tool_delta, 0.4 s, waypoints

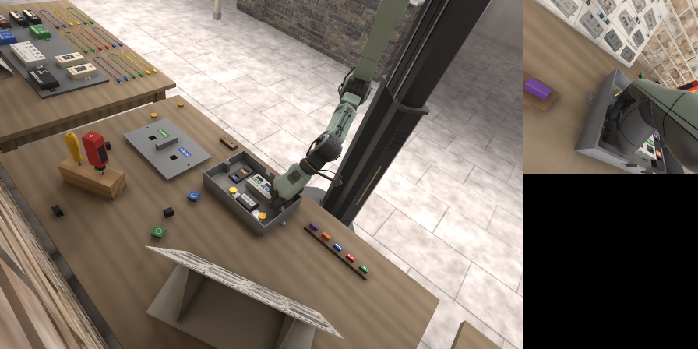R 203 814 663, -11 98 13, -78 -1 -62, 0, tips 22 45 129, 25 66 130, 8 54 76, -14 51 68. Base. Camera 835, 12 71 70, 99 -17 0

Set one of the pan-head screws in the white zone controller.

R498500501t501503498i500496498m500499501r500500500
